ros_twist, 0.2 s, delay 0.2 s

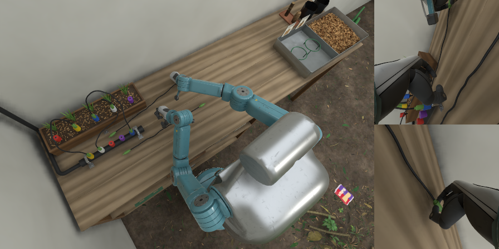R 709 -84 11, 8 -45 -89, 99 16 0, 0, tips 18 37 105, 18 59 107, 7 45 62. L 541 161 60, 5 45 -89, -99 12 0, 14, tips 17 -26 107, 17 -68 107, 7 -44 74. Base. Camera 166 323 1047, 26 -26 -93, -57 -82 7

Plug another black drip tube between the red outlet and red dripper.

right_twist: {linear: {x: 0.022, y: -0.144, z: 0.009}, angular: {x: 0.00, y: 0.00, z: 0.00}}
right_gripper: {position: 0.000}
right_thumb: {thumb_x: -0.005, thumb_y: -0.031, thumb_z: 0.025}
right_index: {index_x: -0.004, index_y: 0.030, index_z: 0.025}
right_middle: {middle_x: 0.000, middle_y: 0.000, middle_z: 0.000}
left_twist: {linear: {x: 0.119, y: -0.023, z: 0.032}, angular: {x: 0.03, y: 0.00, z: 0.22}}
left_gripper: {position: 0.014}
left_thumb: {thumb_x: 0.000, thumb_y: 0.000, thumb_z: 0.000}
left_index: {index_x: 0.000, index_y: 0.000, index_z: 0.000}
left_middle: {middle_x: 0.000, middle_y: 0.000, middle_z: 0.000}
cmd_vel: {linear: {x: 0.000, y: 0.000}, angular: {z: 0.00}}
